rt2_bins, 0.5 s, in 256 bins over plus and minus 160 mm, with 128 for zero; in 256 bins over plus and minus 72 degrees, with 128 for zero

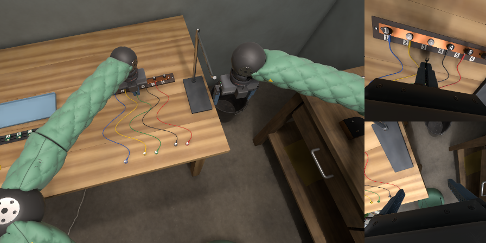R 796 -64 155, 0 0 -100, 0 -100 0, 110. L 951 282 39, 1 0 -100, 9 -100 0, 4. Camera 454 173 833, 39 -7 -92, -17 -98 0

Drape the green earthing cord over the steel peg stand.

0 128 128 128 128 128 128 0 74 118 199 116 127 128 255
